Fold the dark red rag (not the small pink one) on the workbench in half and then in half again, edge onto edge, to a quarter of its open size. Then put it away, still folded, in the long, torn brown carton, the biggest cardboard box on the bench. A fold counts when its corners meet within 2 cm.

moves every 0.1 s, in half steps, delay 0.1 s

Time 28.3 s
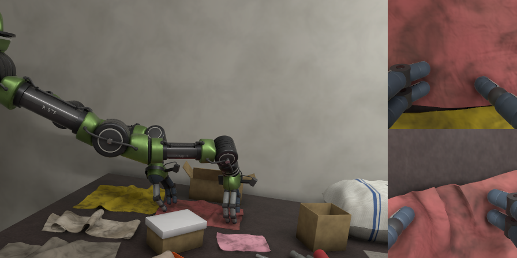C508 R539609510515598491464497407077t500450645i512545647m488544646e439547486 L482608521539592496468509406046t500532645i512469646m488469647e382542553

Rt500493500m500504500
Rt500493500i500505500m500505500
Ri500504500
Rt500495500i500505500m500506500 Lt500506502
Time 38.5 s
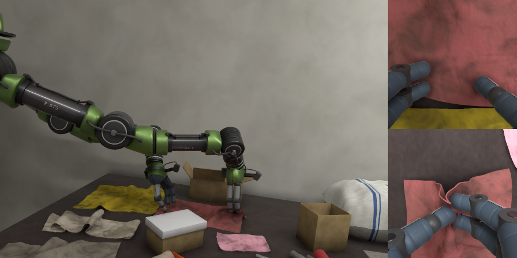C508 R539601506509599490467494406000t500495642i512506644m488506644e442541484 L482608520538592498476508403046t500532646i512469646m488469647e380547553

R496482502
hold
hold
hold
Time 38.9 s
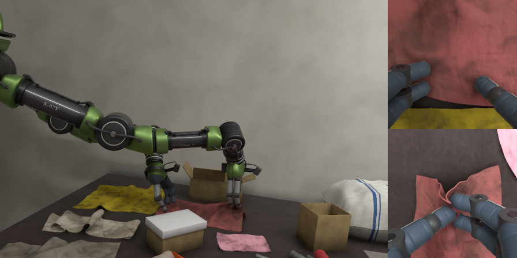C508 R539598506509599490467494406000t500495642i512506644m488506644e442541484 L482608521539592499476508403046t500532646i512469646m488469647e380547553

L499506503503510501500
L501506502503520501500
L501506502502520499500
hold
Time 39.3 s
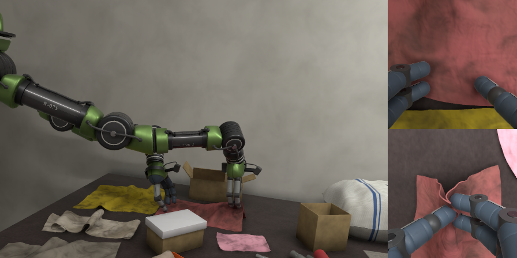C508 R539598506509599490467494406000t500495642i512506644m488506644e442541484 L483608520538592497472508404046t500532646i512469646m488469647e382542553

L493506504498504501500
L491504505496500502500t500501500e499494507
R496490500
R493482499 L490504503498500501500
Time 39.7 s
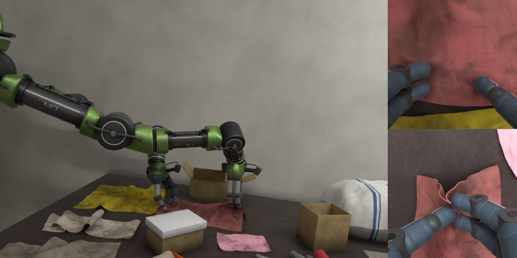C508 R539598506509599490467494406000t500495642i512506644m488506644e442541484 L483608520538592494467507406046t500532646i512469646m488469647e384534553

R491474500
R491470500
R489470501 Lt500499500
R489470501
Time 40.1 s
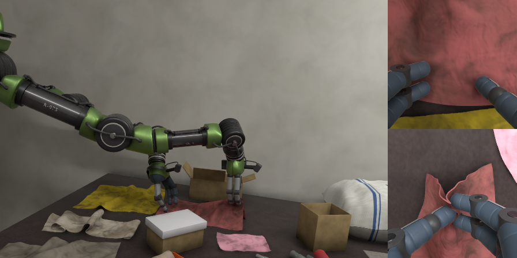C508 R538595506509599490467494406000t500495642i512506644m488506644e441543484 L483608521538592493467506406047t500533646i512469646m488469646e385534554

R489474501
R492478502
R494486501 Lt500494499i500504500m500504500
Lt500489497i500508498m500508498
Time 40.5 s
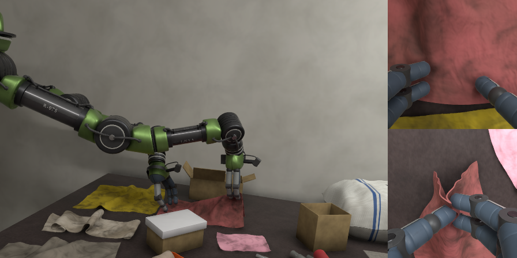C508 R537590506509599490467494406000t500495642i512506644m488506644e441544484 L483608521538592493467506406047t500533646i512469646m488469646e384534554

L491504500t500481495i500514497m500515497
L490504499502500499500t500478492i500518495m500519495
L492502498t500484495i500514497m500516497e505484497
L492500498502500499500t500493499i500508499m500509499e508480498
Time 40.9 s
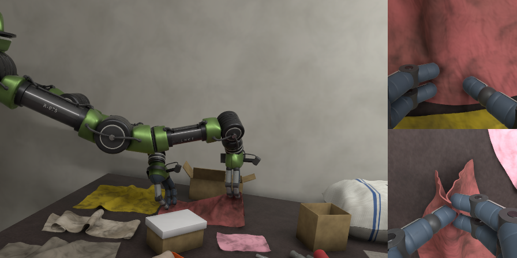C508 R537590506509599490467494406000t500495642i512506644m488506644e441544485 L483609521538592493467507406018t500516641i512481644m488480644e385534553

Lt500514507i500491504m500490505e508482498
L491498500502500499500t500514507i500491504e499510498
Lm500487505e495524498
L492502502502500499500t500503501i500498501m500493503e491528500
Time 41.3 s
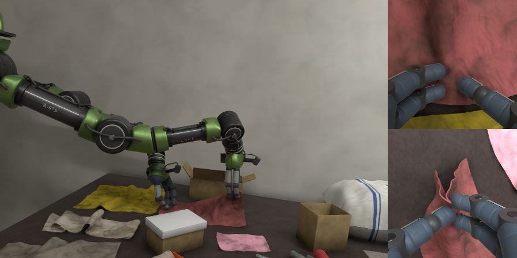C508 R537590506509599490467494406000t500495642i512506644m488506644e441544484 L483609520538592494467508406018t500518644i512482645m488484645e385532553

L492502502504500500500t500497500i500502500m500500501e491522500
Lt500493498i500505499m500504499
Lt500491497i500507498m500506498
Lm500506499
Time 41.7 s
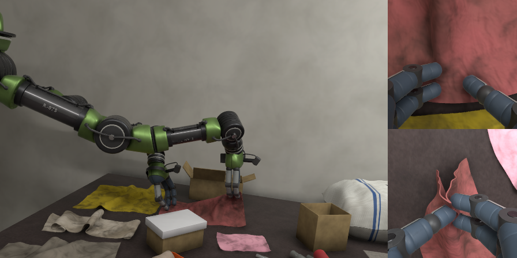C508 R537590506509599490467494406000t500495642i512506644m488506644e441544485 L483608520538592496467510406020t500518645i512481646m488482646e384536552

Lt500505502i500497501m500498502
hold
L491502500m500495503
L492502502i500498501m500495502
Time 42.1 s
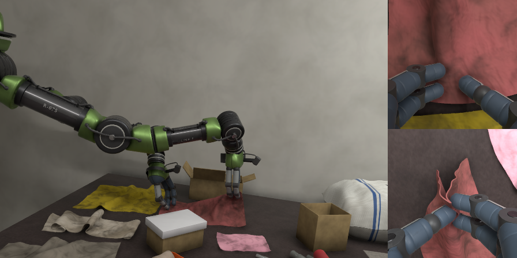C508 R537590506509599490467494406000t500495642i512506644m488506644e441544485 L483608520538592497467510406017t500517645i512483646m488484646e384537552

L492498502m500495502
L490490503t500503501m500494502
L490484503499500498500t500511500i500492500m500486501
L493482499497500495500t500518500i500484500m500476500
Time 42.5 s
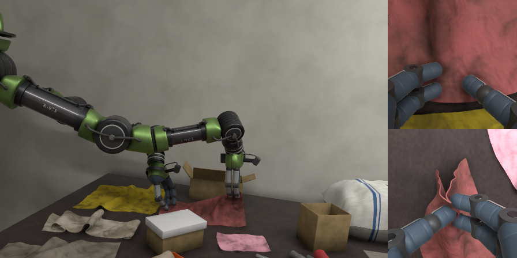C508 R537590506509599490467494406000t500495642i512506644m488506644e441544484 L483608520538592497467510406022t500520646i512481647m488481647e383538552

L498482496496500493500t500523500i500476500m500476499
L501486493495498491500t500519500i500479500
L502486492495498491500
L502488492495498491500m500497500
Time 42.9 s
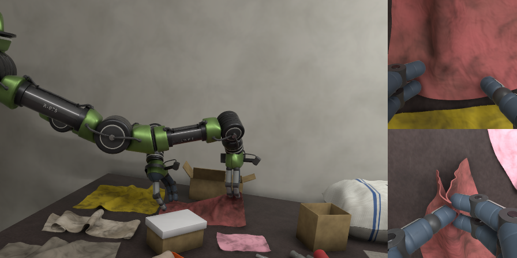C508 R537590506509599490467494406000t500495642i512506644m488506644e441544485 L483606520541591495468509406065t500541646i512461647m488457647e380545553

L501488493495498491500
L501488493495498491500
L501488493495500491500
L502488492495500491500
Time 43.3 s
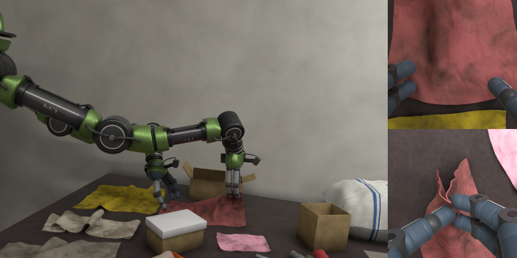C508 R537590506509599490467494406000t500495642i512506644m488506644e441544485 L484604518545589493469508405075t500546646i512455647m488454647e378549553

L502488492495500491500
L502490492495498491500
L502488492
L500492496
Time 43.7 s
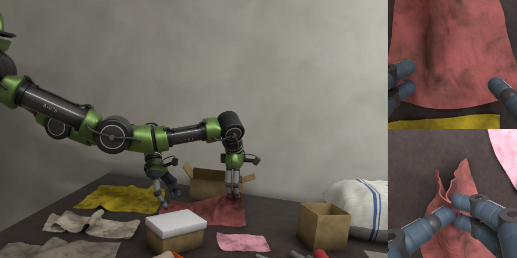C508 R537590506509599490467494406000t500495642i512506644m488506644e441544485 L485602517549586491470507405075t500546646i512454647m488454647e377552553

L499494498499500498500
hold
hold
L503506501499494498500
L508514502500490496500t500496500i500503500m500502500
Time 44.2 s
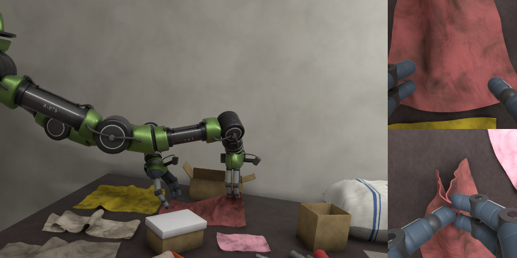C508 R537590506509599490467494406000t500495642i512506644m488506644e441544485 L485602516551586490470506405075t500546646i512454647m488454647e376553553

L513522502500490496500t500499500i500502500
L512524500t500496500i500503500m500503500
L509520500t500501500i500500499m500501500
L504518498i500499500
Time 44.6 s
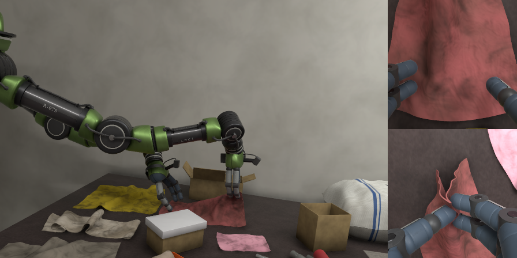C508 R537590506509599490467494406000t500495642i512506644m488506644e441544485 L488605516553585492475507403071t500544646i512456647m488456647e377551553

L499516498i500499500
L497512499
L496508500
hold
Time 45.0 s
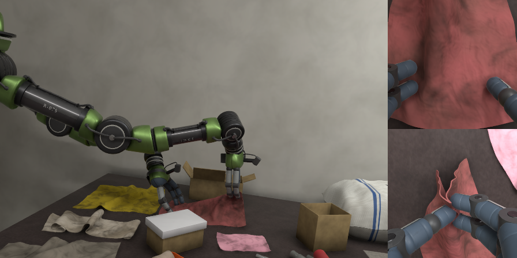C508 R537590506509599490467494406000t500495642i512506644m488506644e441544485 L489608516553585492475507403072t500545646i512456647m488456647e378549552

hold
hold
Lt500495500i500504500m500504500
Lt500489499i500509500m500509500
L494504501503500501500t500480497i500515498m500515498
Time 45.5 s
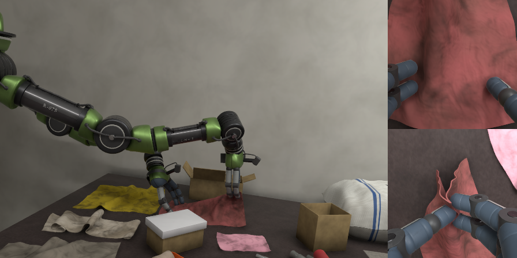C508 R537590506509599490467494406000t500495642i512506644m488506644e441544485 L489608516553584492475507403070t500544646i512457647m488456647e379548552

Lt500475495i500519497m500522497
L495504498t500504501i500499500m500503500
Lt500509502i500495501m500499501
L495502498500500500500t500513503i500492502m500495502
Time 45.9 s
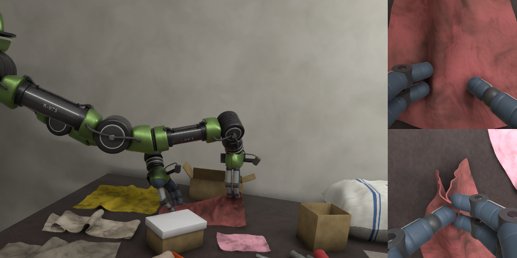C508 R537590506509599490467494406000t500495642i512506644m488506644e441544485 L489608516553585494475508403042t500528644i512470645m488468645e379548552

L494504501t500504501i500499501m500498502
L494504501
Lt500499501i500503500m500501501
L493504499502500499500t500495499i500503499m500503499
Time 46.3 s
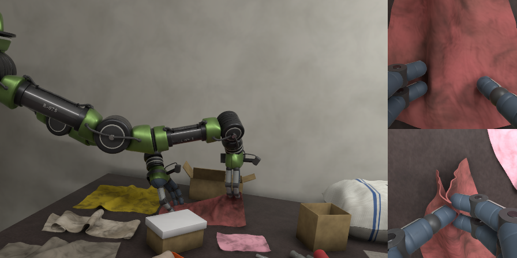C508 R537590506509599490467494406000t500495642i512506644m488506644e441544484 L489608516553584494476509403051t500535645i512466647m488466647e379548552

Lt500489498i500507499m500508499
L494506501503500501500t500483496i500512498m500514497
L494504501t500484496i500512498m500514498
Lt500506502i500498501m500501501
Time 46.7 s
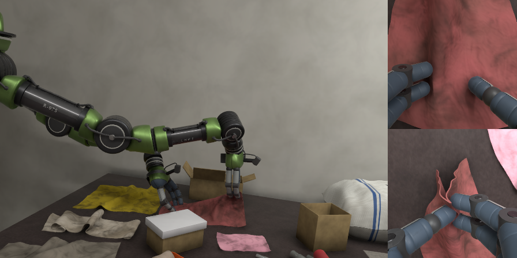C508 R537590506509599490467494406000t500495642i512506644m488506644e441544485 L489608516554584495476510403032t500522643i512474645m488472646e378549552

Lm500496502
L493504499500500500500m500493502
L494504501m500493502
Lt500504500i500499500m500494501
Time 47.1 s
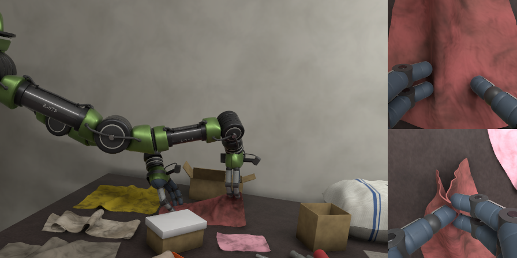C508 R537590506509599490467494406000t500495642i512506644m488506644e441544485 L489608516554584495476510404039t500528645i512470647m488472646e378548551

Lt500505501m500495501
L496498500500500500500
Lt500505501m500496501
hold
Lm500501499
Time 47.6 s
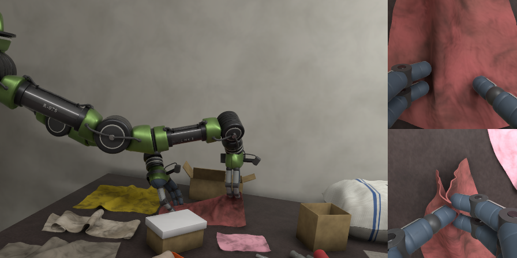C508 R537590506509599490467494406000t500495642i512506644m488506644e441544485 L489608516554584495476510404045t500531646i512470647m488467647e378549551

Lm500503499
hold
L494504501504500500500
L492506502
L491506500504502500500
L491508500t500501500
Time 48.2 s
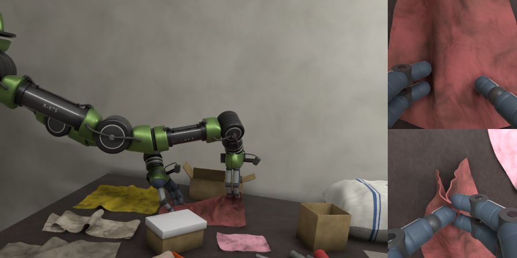C508 R537590506509599490467494406000t500495642i512506644m488506644e441544485 L489608516554584496476511404045t500532646i512470647m488469647e378549551

hold
L492508502503500501500t500499500i500501500m500501500
Lt500495499i500504499m500504499
L493508504504500500500t500490498i500508498m500508498
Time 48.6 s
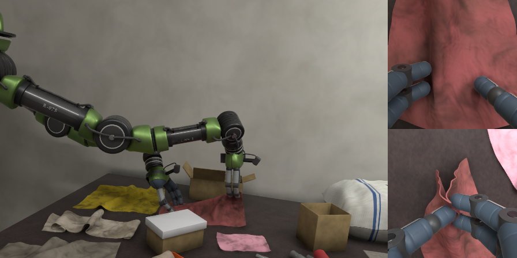C508 R537590506509599490467494406000t500495642i512506644m488506644e441544485 L489608516554584496475512404044t500531645i512470647m488470647e378549551

Lt500483495i500513497m500513497
L496506505507500501500t500484495i500512497m500512497
Lt500486496i500511498m500512498
L495502498504500500500t500493499m500509499
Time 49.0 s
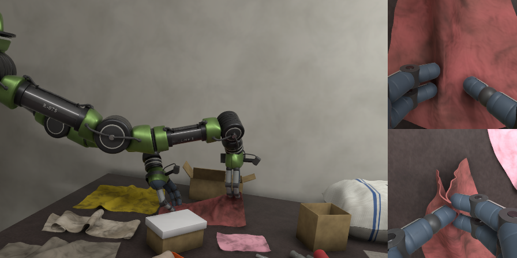C508 R537590506509599490467494406000t500495642i512506644m488506644e441544485 L489609516555584498476514404020t500517641i512481644m488478644e378550551

Lt500510505i500494503m500497503
L495502498504500498500t500511506i500494504
L495502498504500500500i500493503m500496503
L496504500504500500500t500503502i500499501
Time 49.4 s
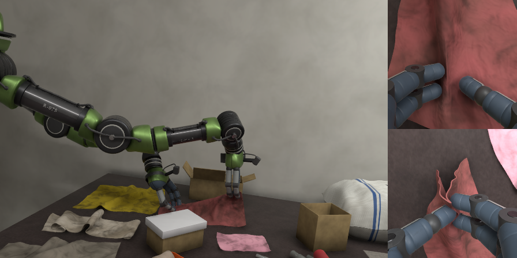C508 R537590506509599490467494406000t500495642i512506644m488506644e441544485 L488609516555584500476516404019t500518644i512482646m488482645e377550550

L496504500504500500500t500498500i500504499m500503500
L496504500506500499500t500494498i500508498m500507498
hold
Lt500497500i500504499m500505499
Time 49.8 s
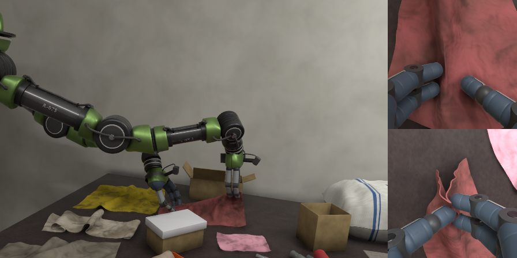C508 R537590506509599490467494406000t500495642i512506644m488506644e441544484 L488609516555583502476519405018t500516644i512483646m488480646e377550549

Lt500506503i500495501m500500501
Lm500499501
Lt500507502m500499501
L496504500t500507502
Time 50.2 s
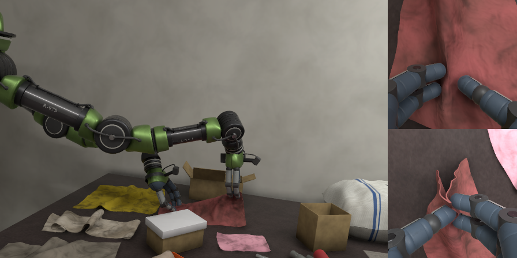C508 R537590506509599490467494406000t500495642i512506644m488506644e441544485 L488609516556583503476520405015t500514644i512483646m488482646e377550549

Lt500508502m500499501
L496504500502500499500t500506502i500501500m500501500
L495504498504500500500t500501501m500502500
L494504497t500497499i500504499m500504498
L493504495506500499500t500492497i500507498m500508497
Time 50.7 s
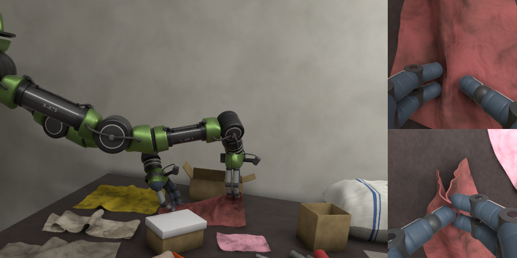C508 R537590506509599490467494406000t500495642i512506644m488506644e441544485 L488608516556583504476521405017t500515644i512482646m488482647e377550549

L494502497508500498500t500488495i500511496m500511496
L494502494510500497500t500485493i500512495m500514495
L494502494511500499500t500490496i500509497m500511496
L494500494t500491496i500509497m500511496
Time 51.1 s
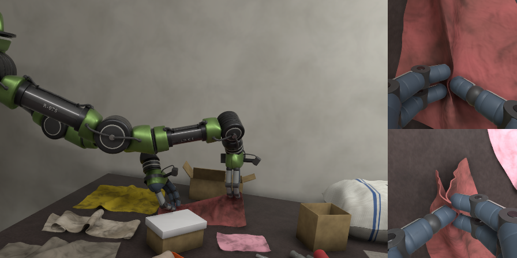C508 R537590506509599490467494406000t500495642i512506644m488506644e441544485 L488609515557582507476525406000t500504640i512491643m488490643e376551548

L494500494
Lt500491496i500510497m500511497
L495500496t500490495m500511496
L495500496i500510496m500512496
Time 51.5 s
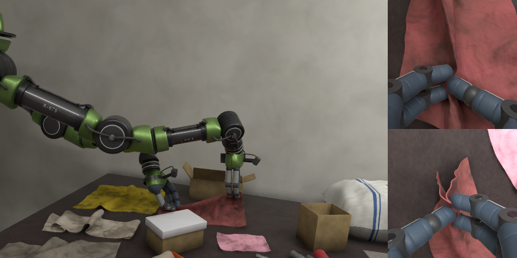C508 R537590506509599490467494406000t500495642i512506644m488506644e441544485 L488609514557581510476528407000t500503640i512492643m488491643e376550546

L494500494t500489495i500511496
hold
Lm500512495
Lt500488494m500513495
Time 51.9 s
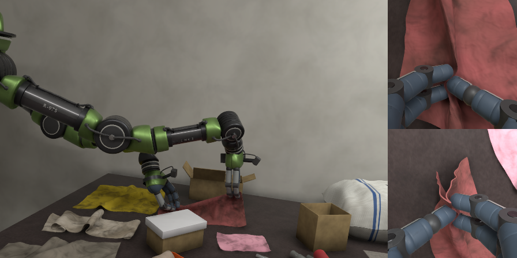C508 R537590506509599490467494406000t500495642i512506644m488506644e441544485 L488609514557581510476528407000t500503641i512492644m488491644e376550546

L496502500i500512495
hold
Lm500514494
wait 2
R499498498 L494490501
R500496496 L494478501501500502500
R501496493 L493464504499500503500t500487493
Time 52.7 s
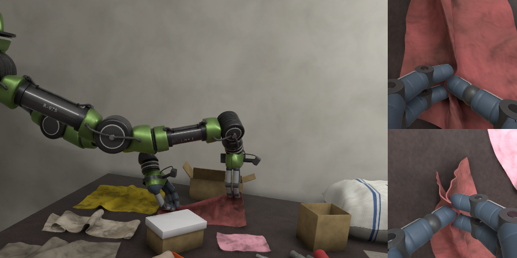C508 R537590506509599490467494406000t500495642i512506644m488506644e441544485 L487608513557582510476528407000t500503641i512492645m488491644e376550546

R500492496502500499500 L492452507497500506500t500492497i500508497m500510497
R500490500504500500500 L490446510493500508500t500498500i500503499m500505499
R500488504508500498500 L492440514491500509500
R498488508511500499500 L492438518491500509500t500497499i500504498
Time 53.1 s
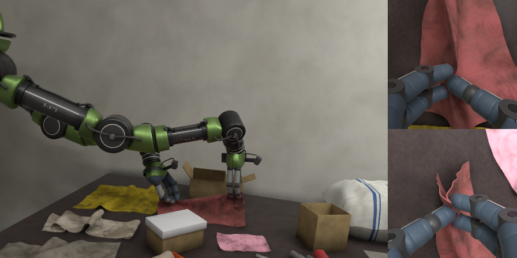C508 R538589505509599491467495406000t500495642i512506644m488506644e441543484 L487601514554584508475525407000t500504642i512492645m488492645e376550547

R497488511512500498500 L494436522492502511500
R497488515514500497500 L497436527492502511500
R499486519514500497500 L498442530494500510500
R500486525516500496500 L499454535499500507500
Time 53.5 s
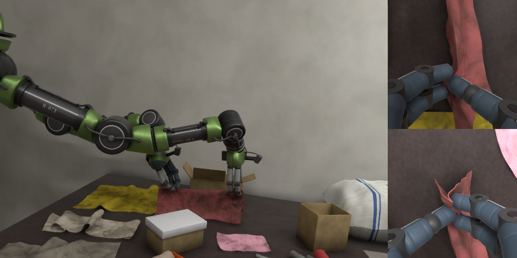C508 R538587508511599499467502406000t500495642i512506644m488506644e441544483 L486591518549587504473520406000t500504642i512492645m488492645e379547549

R502486529516500496500 L502464538505500504500
R501488522512500498500 L500478530506500503500
L500488516
hold
